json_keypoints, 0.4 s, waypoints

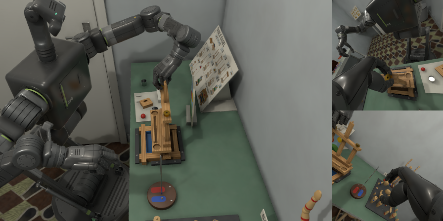R 372 -314 310, 38 18 -91, 82 38 42, 46, tips 15 16 124, 24 77 125, 6 77 125, -10 40 66, -21 39 59. L 420 132 291, 1 0 -100, 68 73 1, 13, tips 19 -34 124, 23 -59 125, 6 -63 125, -10 -40 60, -21 -39 54. Base. Camera 680 -717 1021, -20 68 -71, 96 28 0
{"right": {"points": [326.0, -334.7, 418.8, 344.9, -326.3, 296.1, 399.2, -300.9, 324.0], "thumb": [14.6, 16.2, 124.4], "index": [23.8, 77.2, 125.3], "middle": [6.5, 77.4, 125.3], "ring": [-9.6, 40.5, 66.1], "little": [-21.4, 39.3, 59.4]}, "left": {"points": [419.2, 131.7, 411.0, 431.1, 143.8, 291.0, 409.0, 119.9, 290.9], "thumb": [18.8, -33.7, 123.6], "index": [23.5, -59.0, 124.5], "middle": [5.8, -63.4, 125.5], "ring": [-9.6, -39.9, 59.8], "little": [-21.1, -39.3, 54.4]}, "base": [0.0, 0.0, 0.000]}

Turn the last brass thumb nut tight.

{"right": {"points": [326.1, -335.2, 418.9, 345.2, -326.6, 296.3, 399.2, -301.4, 324.1], "index": [23.8, 77.4, 125.3], "middle": [6.4, 77.4, 125.3], "little": [-21.2, 39.4, 59.4]}, "left": {"points": [421.2, 130.8, 411.3, 431.1, 134.9, 291.4, 412.2, 128.4, 291.2], "thumb": [16.2, -64.8, 108.7], "index": [21.4, -45.0, 118.5], "middle": [4.9, -44.2, 116.4], "ring": [-9.6, -40.9, 57.3], "little": [-21.3, -40.7, 51.8]}, "base": [0.0, 0.1, 0.000]}
